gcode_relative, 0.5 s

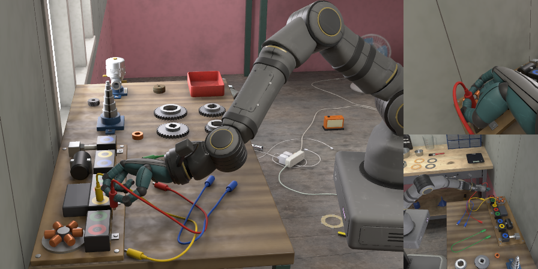R 608 324 116, 57 66 -49, 78 -62 9, 3, tips 15 27 90, 15 48 92, 6 38 53. Camera 371 1163 645, 9 -90 -43, -100 -9 0

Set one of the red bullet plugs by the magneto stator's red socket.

G91 G1 X21.5 Y-9.1 Z-23.0 A5.8 B-0.5 C-3.6 S0.0
